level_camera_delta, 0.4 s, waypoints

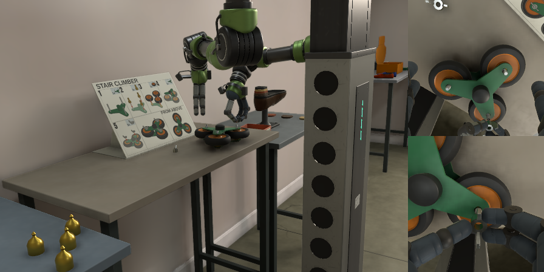R 109 320 1490, -1 100 -1, 64 1 77, 9, tips 0 -13 130, 12 14 131, -12 13 131. L -22 255 1459, 0 100 0, 5 0 100, 126, tips 0 75 145, 12 -74 146, -12 -74 147. Base. Camera 398, -1 24 97, 100 4 0

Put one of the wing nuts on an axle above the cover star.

R500510501500500500491t500503499i500496497m500498499 L500500500500500500499t500500500i500500500m500500500 B500500500
